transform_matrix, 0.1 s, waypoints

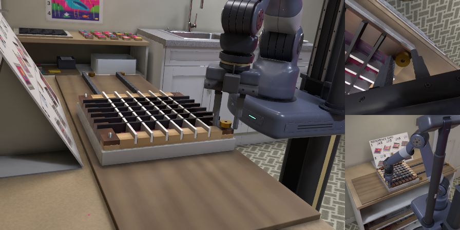R 369 259 79, 0 0 -100, -84 54 0, 33. Base. Camera 740 859 329, -35 -87 -34, -94 34 9
matrix: -0.542 -0.841 -0.001 0.369 -0.841 0.542 -0.002 0.259 0.002 0.000 -1.000 0.079; gripper: 0.033
base: 0.000 0.000 0.000

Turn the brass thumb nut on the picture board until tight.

matrix: -0.148 -0.989 -0.001 0.370 -0.989 0.148 -0.003 0.259 0.003 0.000 -1.000 0.080
base: 0.001 0.000 0.000
